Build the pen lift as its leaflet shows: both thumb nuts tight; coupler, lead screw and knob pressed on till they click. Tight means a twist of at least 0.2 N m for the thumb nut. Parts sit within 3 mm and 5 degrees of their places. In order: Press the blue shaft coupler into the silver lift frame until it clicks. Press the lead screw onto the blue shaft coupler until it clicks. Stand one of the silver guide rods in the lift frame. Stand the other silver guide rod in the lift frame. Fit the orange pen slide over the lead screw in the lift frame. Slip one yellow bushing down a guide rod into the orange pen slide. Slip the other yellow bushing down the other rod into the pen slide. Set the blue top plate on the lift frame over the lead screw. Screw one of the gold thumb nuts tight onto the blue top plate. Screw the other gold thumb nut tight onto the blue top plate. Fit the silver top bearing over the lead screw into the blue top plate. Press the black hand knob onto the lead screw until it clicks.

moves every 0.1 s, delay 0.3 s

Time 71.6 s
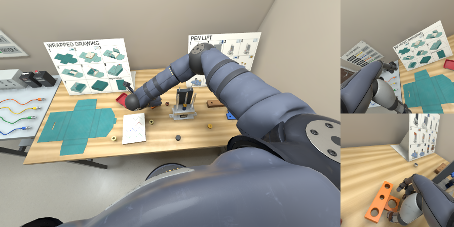C561 R473650354487596523581497559036t515512624i515582625m506544574r490541564l479539559e526565336 L378547309500600500537500407096t515512623i523394624m506394625r490460566l479461559e363545225 E479561

R499498502494499495500
hold
R501500500500500500500
R501500500
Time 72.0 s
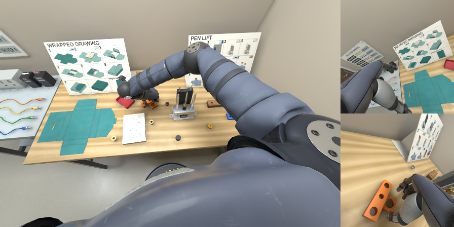C561 R472648355502600503580497560036t515512624i515582625m506543574r490540566l478539560e521563335 L378547309500600500537500407096t515512623i523394624m506394625r490460566l479461559e363545225 E479561

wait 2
Rt500499501i500501501m500500501
Rt500494501i502507501m500501511
Rt500486501i505514501m499514535
Rt500480499i507520499m499537546
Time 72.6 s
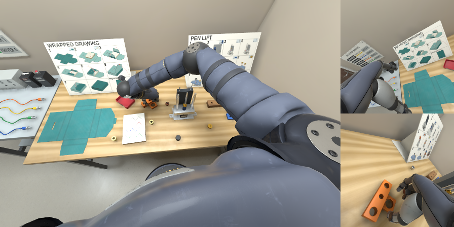C561 R472648355502600502580497561036t515512624i515582625m506543574r490540566l479539560e521564335 L378547309500600500537500407096t515512623i523394624m506394625r490460566l479461559e363545225 E479561

Rt500483498i506514499m501557536
Rt500490498i504509498m501548515
Rm501527502
Rm500510499
